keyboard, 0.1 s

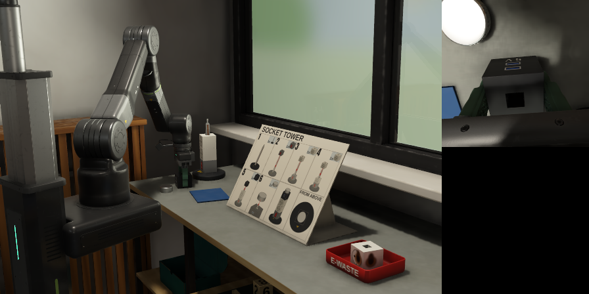R -157 555 1991, 0 100 0, -26 0 97, 56. Base. Camera 575, -1 21 98, 100 2 0

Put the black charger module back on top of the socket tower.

> r4 x10
